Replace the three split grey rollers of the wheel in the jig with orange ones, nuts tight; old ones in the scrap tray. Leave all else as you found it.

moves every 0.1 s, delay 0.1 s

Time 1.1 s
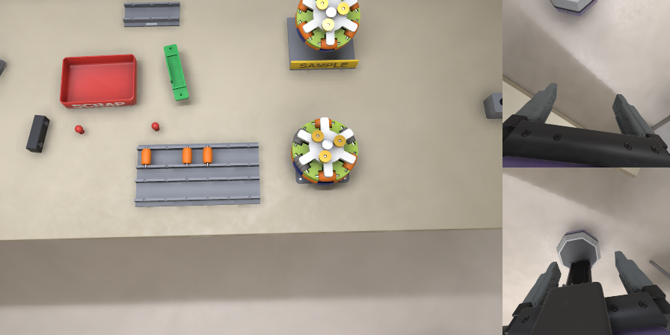C574 R643680227500600500585500553094e725637218 L540685213500600500416500446094e579628138

hold
B502500501
B507500505
B514500511
B521500517
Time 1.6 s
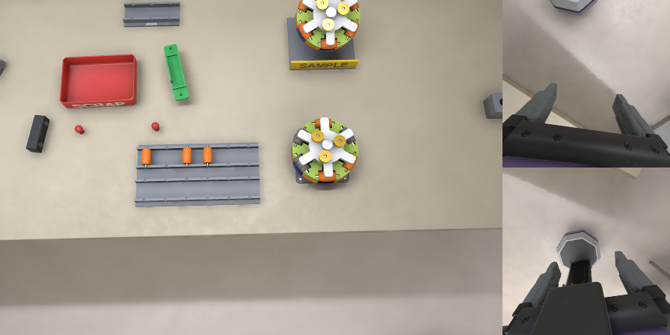C574 R641679228500600500584500554094e724637219 L539685213500600500416500446094e579628139

B527501522
L498501500 B534501526
B541501530
B547501534
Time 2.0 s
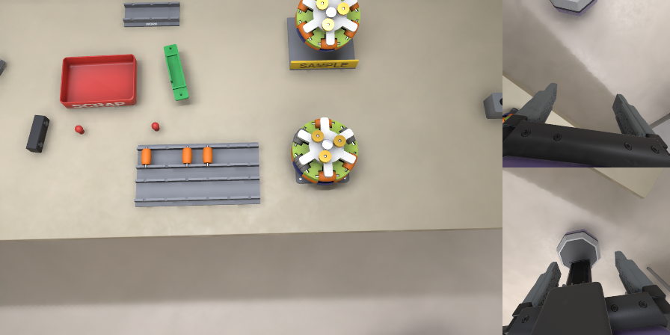C574 R627679237500600500580500560094e712637232 L526685214500600500420500440094e572628143

R498501501 B552502540
B557502544
B561503546
B565503549
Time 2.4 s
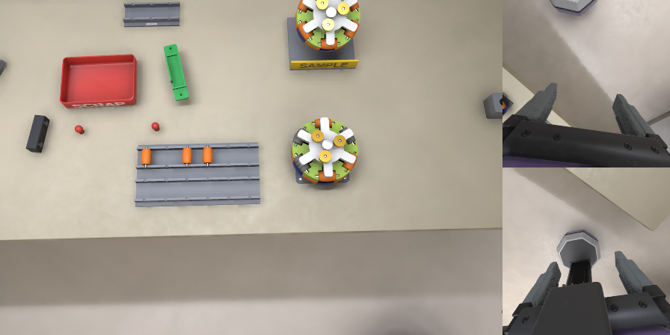C574 R600680250500600500573500569094e687637254 L503685216500600500428500431094e558628150

B568503551
B571504553
B573504556
B575504556
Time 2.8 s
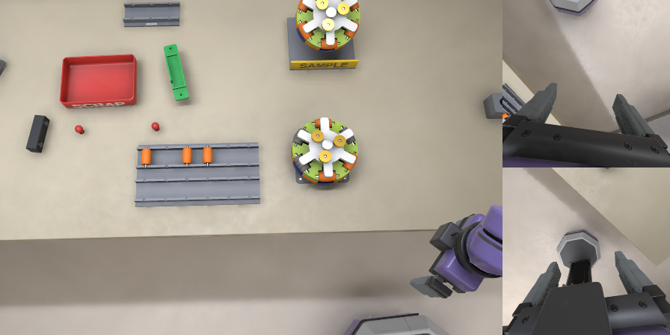C574 R564680262500600500561500579094e650637279 L473685213500600500439500421094e538628156

B575504555
L500500499 B575504556
B574504556
B573504555
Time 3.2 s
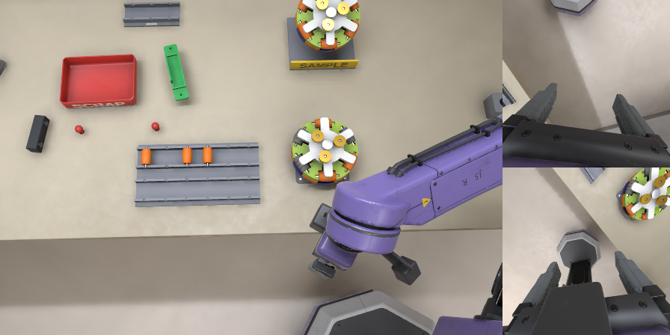C574 R523680269500600500547500588094e605636300 L442685206500600500453500412094e515628160

B571504553
B569504550
B565503548
B561503545
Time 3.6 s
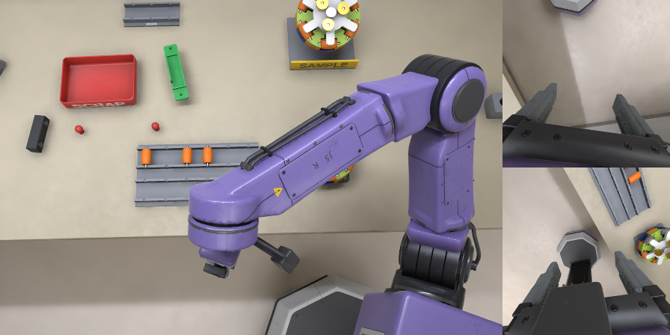C574 R484680269500600500532500595094e560636312 L413685193500600500468500405094e493628160

B557503542
B552502539
B546502533
L501499501 B540502530
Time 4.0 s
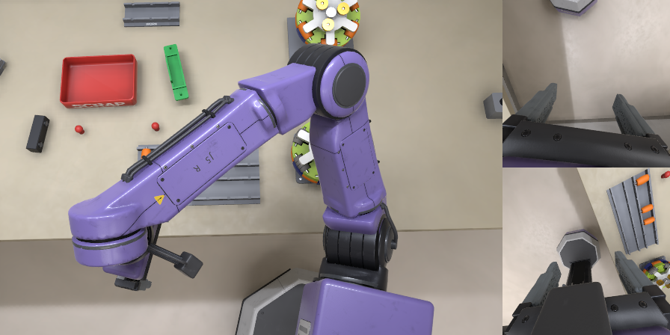C574 R450680264500600500520500598094e515636317 L391685180500600500481500402094e472628157

B534502526
B527501519
B521501513
R502499501 L502499501 B514501509
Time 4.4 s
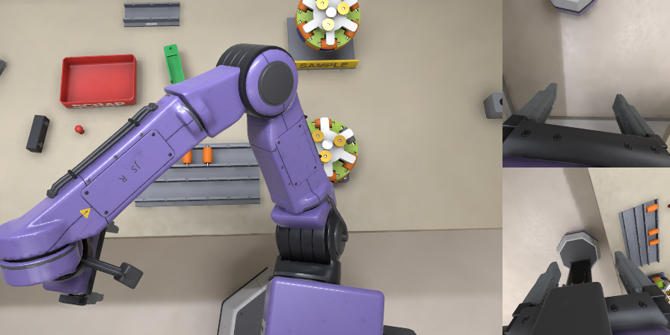C574 R436680260500600500514500599094e498636318 L381685172500600500487500401094e465628155

B507501505
B501501500
B499501494
B500501487
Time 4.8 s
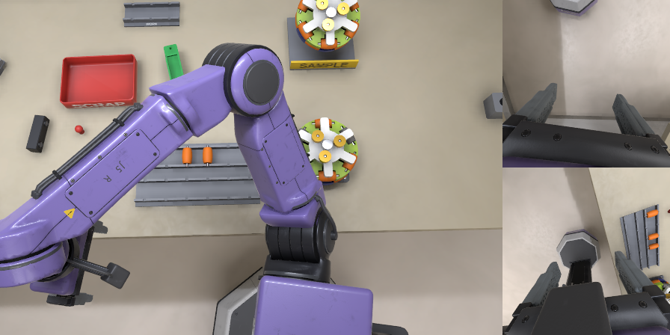C574 R434680260500600500513500599094e493636318 L379685172500600500487500401094e462628155

B500501479
R499501501 L498501501 B500501471
L500500502 B500501464
R502499501 B500501457
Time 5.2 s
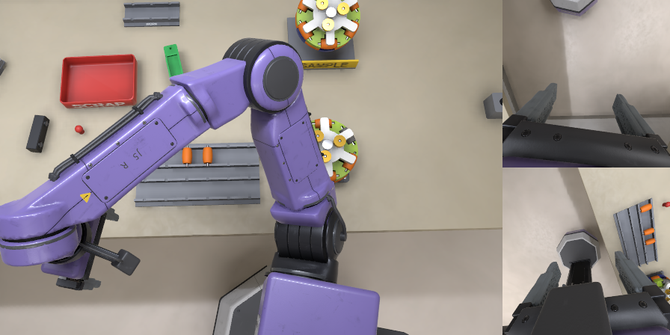C574 R437680267500600500520500598094e500637320 L377685183500600500480500402094e459628159

B500501450
L500500501 B500501445
R500500501 B500501439
B501501434
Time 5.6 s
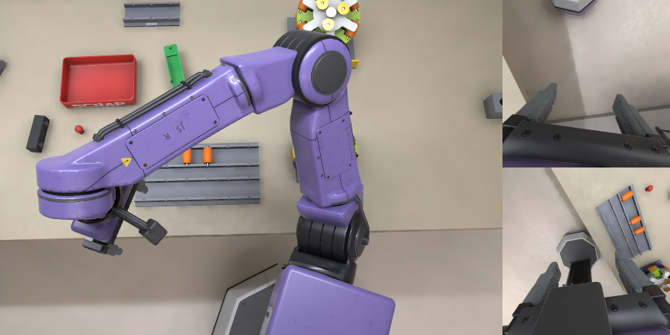C574 R449679281500600500537500593094e521637323 L375685209500600500464500407094e451628172

B501501429
B501501424
R501500500 L500500501 B500501420
B500501418
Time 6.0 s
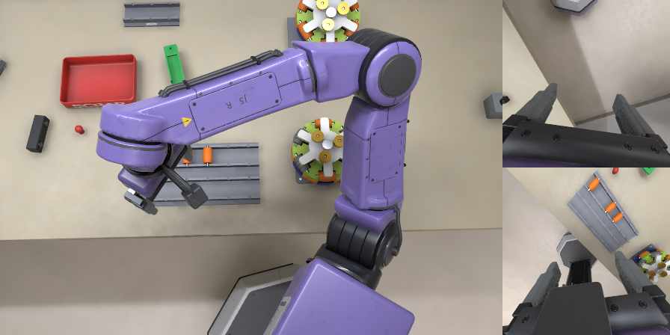C574 R464679295500600500553500585094e539637322 L378685238500600500447500415094e446628185

B501501417
B501501415
L500500500 B501501413
B501501412
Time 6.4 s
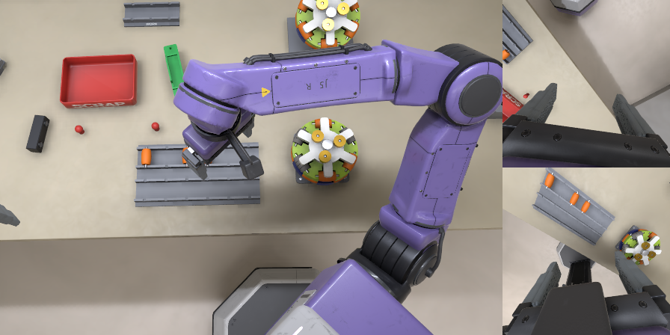C574 R487680308500600500573500569094e567637316 L389685274500600500428500431094e442628206

B501501413
B501501414
B501501416
B502501417
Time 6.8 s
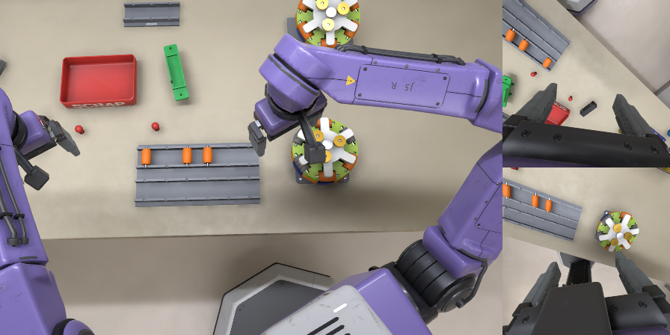C574 R513679314500600500588500548094e592637302 L410685306500600500413500451094e444628227

B502502420
B501502423
B501502427
B501502432
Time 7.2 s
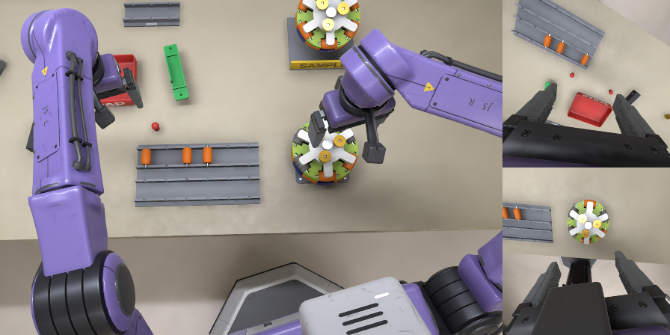C574 R538680315500600500596500527094e612637284 L436685331500600500404500473094e451628246

L499499499 B502502437
B502502442
B502502448
B501502453
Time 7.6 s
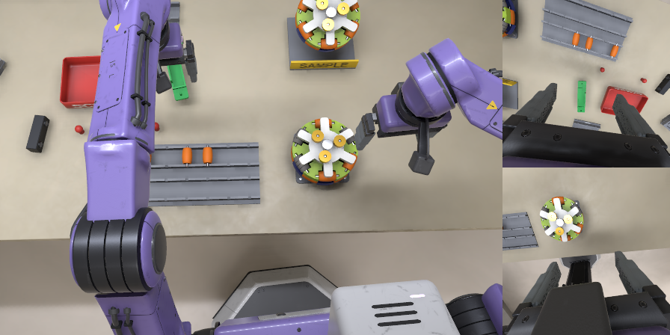C574 R557680311500600500600500509094e625637267 L459685345500600500400500491094e459628260

L499500499 B501502460
R499500500 B501502468
B501502475
B501502482
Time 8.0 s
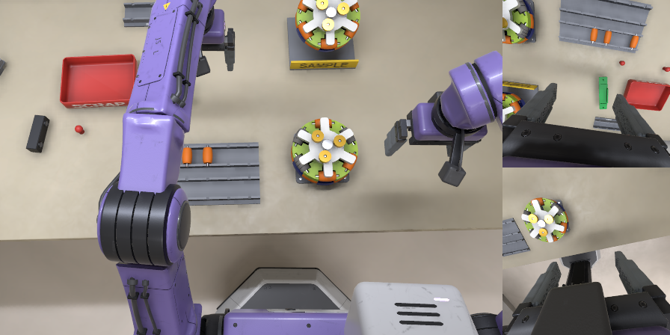C574 R568680307500600500600500498094e631637255 L474685352500600500400500502094e466628268

L499500500 B501502489
R499500500 L499500499
hold
hold
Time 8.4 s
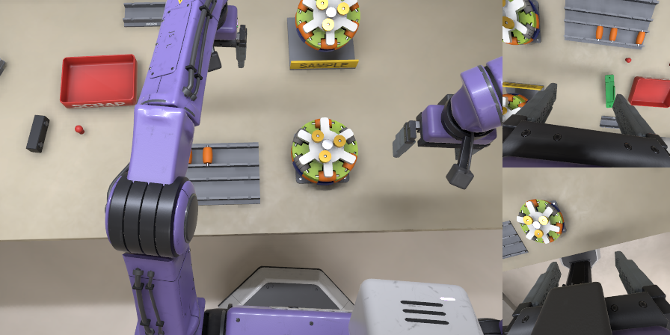C574 R571680306500600500600500495094e633637251 L478685353500600500400500505094e468628270

hold
hold
B500500500
L499501499
L497504496498503499500
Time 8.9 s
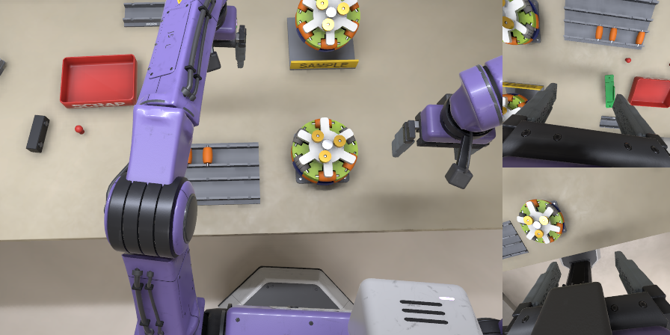C574 R570680307500600500600500495094e633637252 L478685353500600500400500505094e468628270

L493509492495506499500e487501502
L489514486492511498500e477503503
L485520480490516497500e468505503
L483524475488521495500e460508502
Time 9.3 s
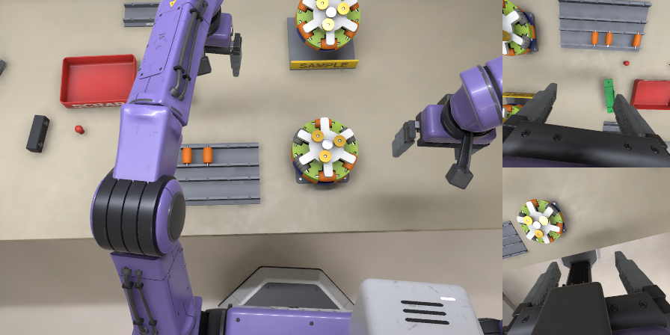C574 R570680307500600500600500495094e633636251 L476689350501600494401502513094e464628270

L481525471488526493500e453511502
L480524468488530492500e447515500
L479522466490534491500e442520497
L478518467493537491500e440525494
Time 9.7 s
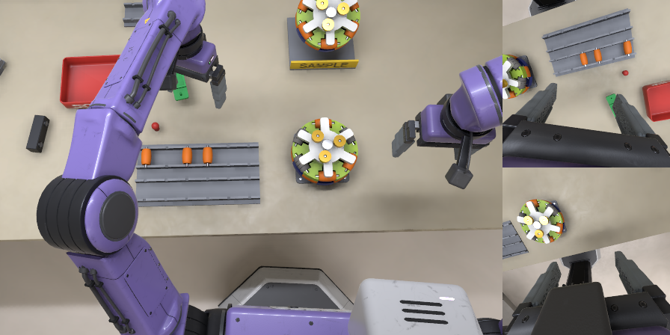C574 R570680307500600500600500495094e633637251 L469698340505598479411514543094e448632271

L477515470497539490500e440530491
L475511474501540490500e441535487
L474507478505538491500e444538484
L472503482508535493500e449540481
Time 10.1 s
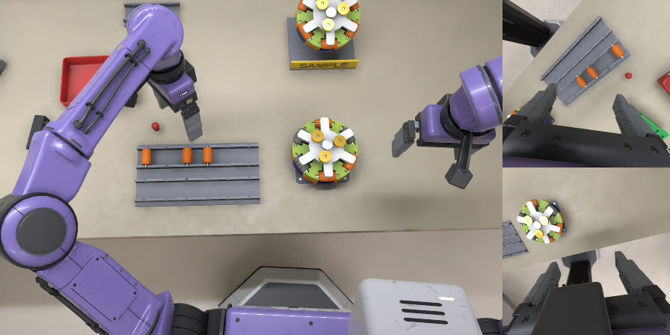C574 R570680307500600500600500495094e633637251 L460703329504596474443524579094e427641268

L471501487511532495500e456540479
L471499490512528497500e462540478
L472498493513523499500e469537478
L474497495512518500500e475532479
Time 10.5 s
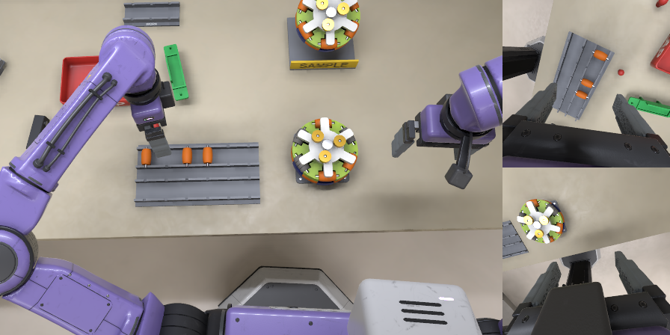C574 R570680307500600500600500495094e633637251 L449703324502599488482512598094e407659259

L477496496511514501500e482526483
L482496497508510501500e487520486
L488497498505507501500
L494499499503503501500
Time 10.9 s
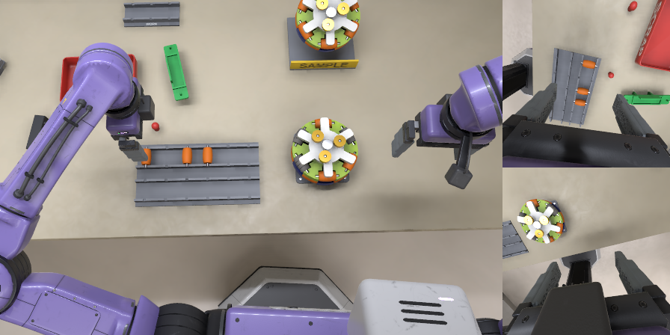C574 R570680306500600500600500495094e633637251 L442702323501600498496502600094e402666254

hold
hold
L500500500
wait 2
R500500501
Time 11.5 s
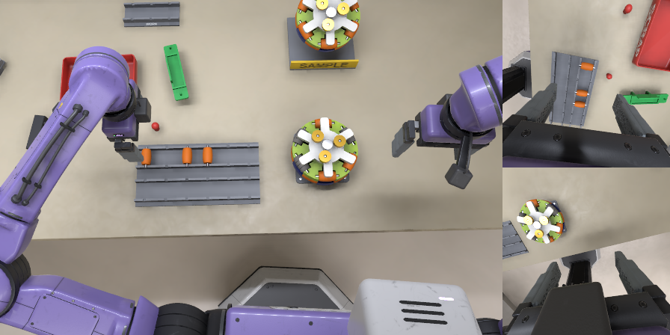C574 R570680307500600500600500495094e632637251 L441702323500600500497500600094e401668253

R499500503502500498500
R498501508505499496500
R497501514510498493500
R495501520514497490500
R492499526518496487500e483491506
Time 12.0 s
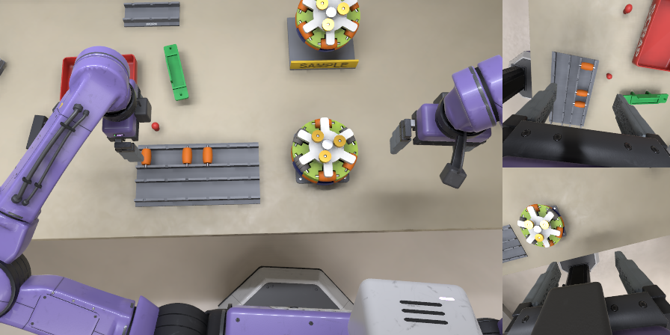C574 R570680309504600505600496496094e631635252 L441702323500600500497500600094e401668253

R488496532522495486500e479490508
R481492539527493485500e475489509
R473487545533491485500e471488509
R461482550538488488500e468489510
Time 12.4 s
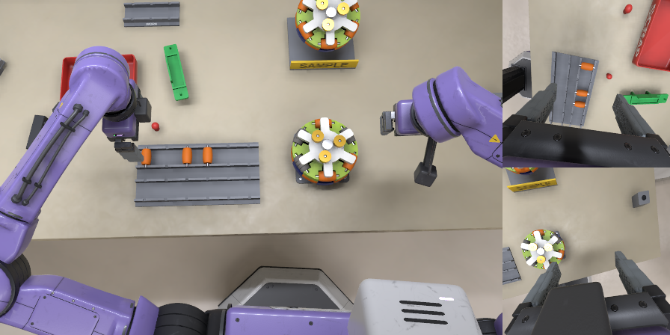C574 R566679320519593530598480499094e624632254 L441702323500600500497500600094e401668253

R449477552541486493500e468491510
R440475550540484501500e471494511
R433475543537483510500e477498511
R430477535531481518500e483501511
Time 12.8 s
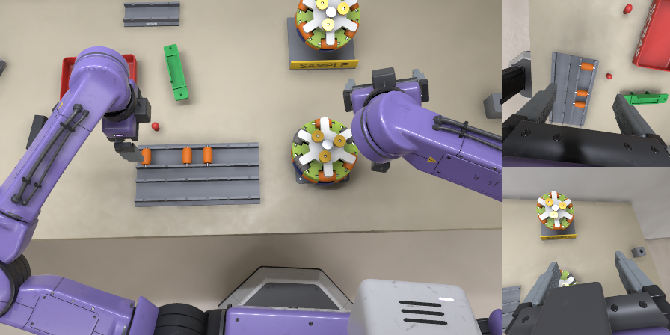C574 R550672338521567571595469501094e612628258 L441702323500600500497500600094e401668253

R430480526525479524500e488503511
R431484518518478528500e493505512
R432489510512476531500e496507512
R434493502505475533500e498508513
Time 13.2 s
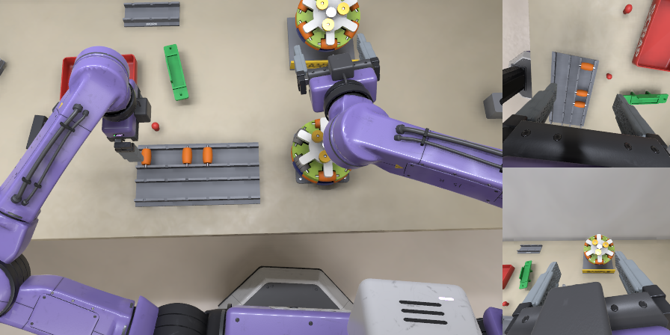C574 R525664349489541591598491516094e606629262 L441702323500600500497500600094e401668253

R438498494498473534500e500509512
R442502485491472533500e502510513
R447506477485471530500e503511513
R452509470479470526500e503511513
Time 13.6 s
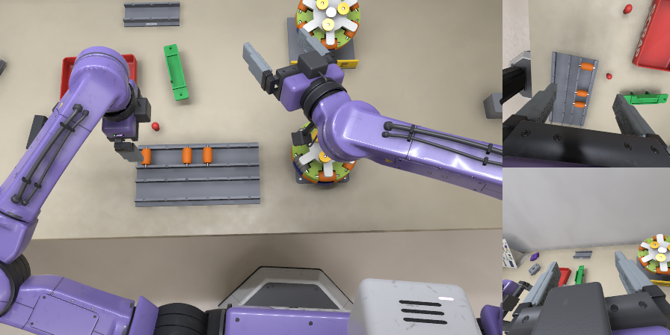C574 R503663348448527581585529544094e605631266 L441702323500600500497500600094e401668253

R459512464475470522500e503511513
R466515459472470517500
R473517455471470510500e502512513
R481519453471471504500e500512512
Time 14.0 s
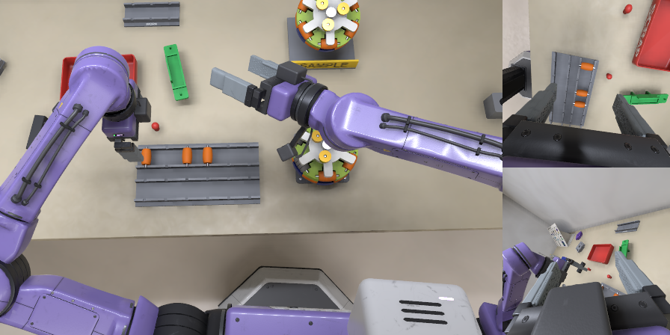C574 R487667336417526550554563556094e605635271 L441702323500600500497500600094e401668253

R490523453471473496500e499511512
R499525456473476490500e498511512
R508528461475479483500e497511511
R517531469478483478500e496511511
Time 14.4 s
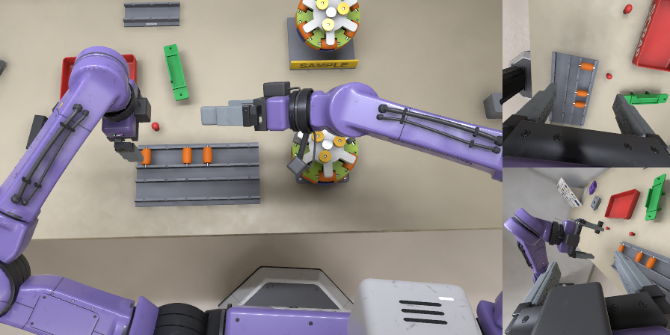C574 R482674320408537510537581546094e605639275 L441702323500600500497500600094e401668253

R526534479481488473500e496510510
R533535489485493470500e495509510
R538535498488497467500e495509509
R542533506492502466500e495509509
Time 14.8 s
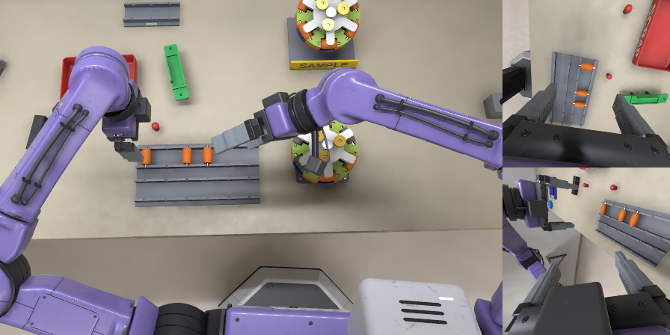C574 R491687311426564482557575533094e604643279 L441702323500600500497500600094e401668253

R545530513495506466500e495508508
R546526519498509468500e496508507
R546521523500511469500e495507506
R545517525502513471500e496507506
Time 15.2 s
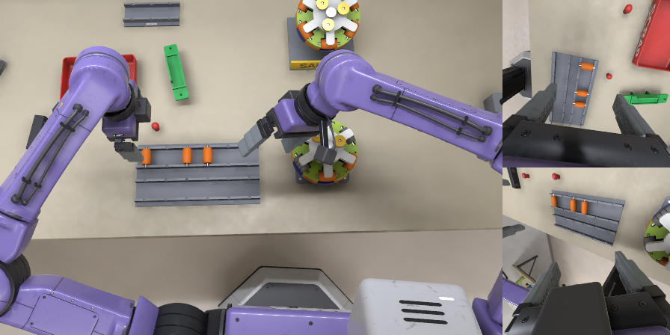C574 R504696314451585481582552525094e603645281 L441702323500600500497500600094e401668253

R543512526504514474500e496506505
R539508525506513477500e497505504
R535505524506512480500e497504503
R530503522506511483500e497504503
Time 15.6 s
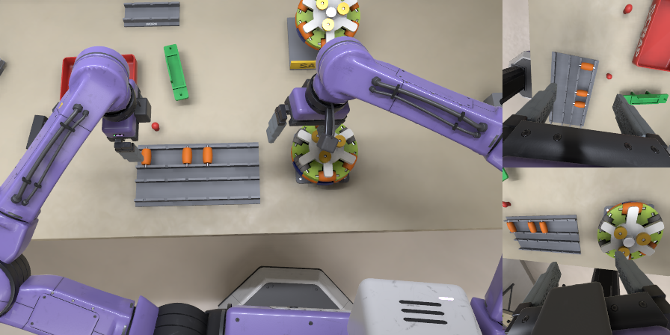C574 R519701323478597489597523512094e602647283 L441702323500600500497500600094e401668253

R525502518506510486500e498503503
R520500514505508489500e498503502
R515499510504506492500e499502501
R510499507503504495500e499501501
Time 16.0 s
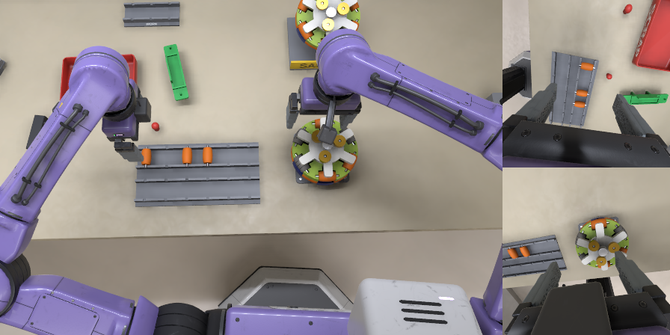C574 R528702329496600498600504501094e601649284 L441702323500600500497500600094e401668253

hold
hold
hold
hold
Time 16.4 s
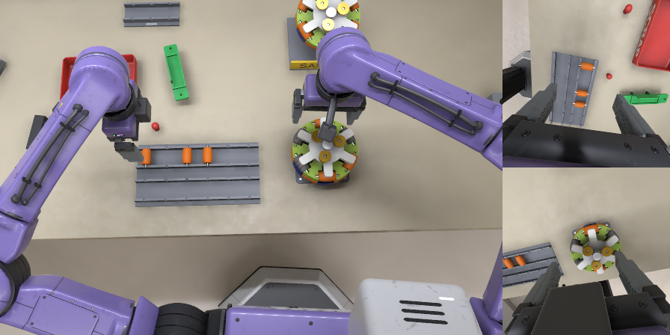C574 R531702331500600500600500497094e601649284 L441702323500600500497500600094e401668253

R500508499500500500460
R501516499500500500460
R501524499499500500460
R501526500499500500478
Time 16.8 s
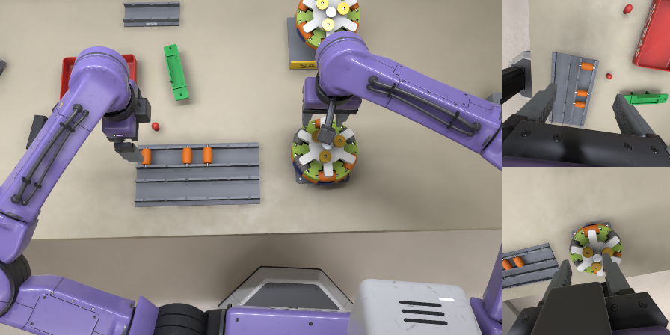C574 R531705331500600500600500497040e601649284 L441702323500600500497500600094e401668253

R501527500e503512507
R501526499e504512506
R501524499e504512506
R500521500
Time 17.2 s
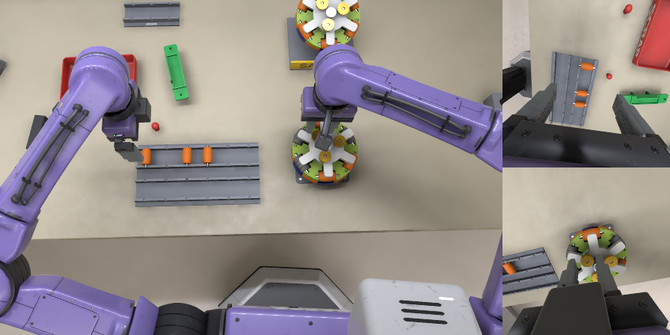C574 R531716331500600499600500497032e602654287 L441702323500600500497500600094e401668253

R500518500
R500515500
hold
hold
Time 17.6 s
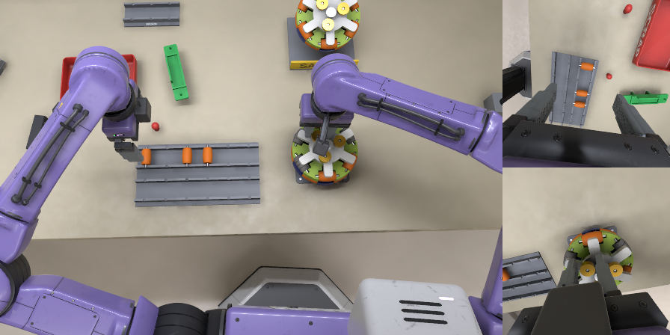C574 R531721331500600499600500497032e603656288 L441702323500600500497500600094e401668253

hold
hold
R498500499500477500489e502510504
R496500499500453500500
R495500498500436500500e503524510
